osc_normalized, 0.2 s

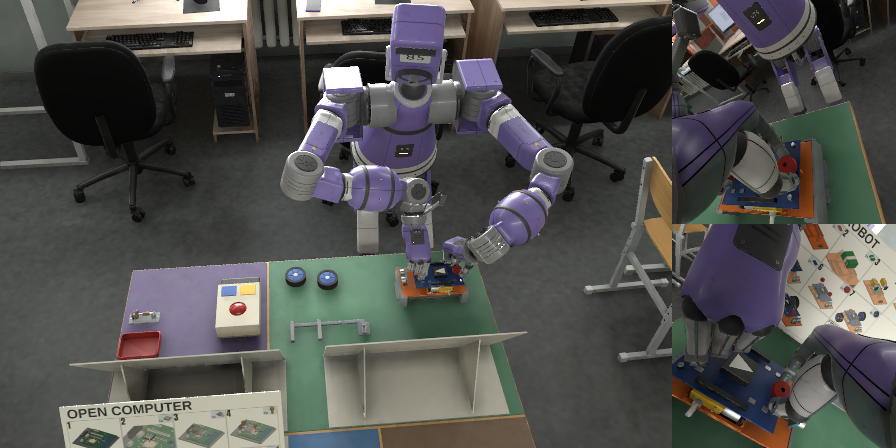R 453 -21 80, 0 -1 -100, 100 0 0, 11, tips 16 28 124, 15 64 125, 7 45 63, -10 43 56. L 452 83 80, 0 0 -100, 91 42 0, 10, tips 15 -29 124, 16 -64 125, 6 -45 62, -10 -43 55. Base. Camera 1549 -325 1363, -71 5 -70, 8 100 -1

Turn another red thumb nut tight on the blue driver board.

[-0.003, 0.000, -0.001, 0.012, 0.007, 0.656, 0.73, 0.000, -0.015, 0.003, 0.000, 0.011, 0.002, 0.000, 0.000, 0.000, 0.000, 0.000, 0.000, -0.003, 0.004, 0.002, 0.002, -0.001, 0.648, 0.74, 0.002, 0.013, 0.002, 0.001, -0.017, 0.002, 0.000, 0.000, 0.000, 0.000, 0.000, 0.000, 0.000, 0.000, 0.000]
